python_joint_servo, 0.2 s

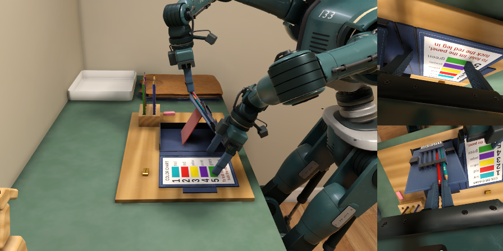R joints 109 8 -113 74 -56 82 -122, 465 -5 195, -21 1 -98, 0 100 0, 7. L joints 88 37 -123 126 36 -70 107, 403 136 31, 48 0 -88, 0 100 0, 109. Torso joints 375. Base. Camera 546 1025 545, -7 -91 -42, -100 6 3
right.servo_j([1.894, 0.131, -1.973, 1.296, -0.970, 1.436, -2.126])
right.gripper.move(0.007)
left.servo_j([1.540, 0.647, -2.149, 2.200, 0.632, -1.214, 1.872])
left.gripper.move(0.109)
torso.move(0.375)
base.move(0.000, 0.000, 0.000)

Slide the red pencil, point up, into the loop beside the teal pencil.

right.servo_j([1.889, 0.126, -1.973, 1.284, -0.965, 1.447, -2.132])
right.gripper.move(0.000)
left.servo_j([1.531, 0.645, -2.155, 2.186, 0.632, -1.201, 1.867])
left.gripper.move(0.110)
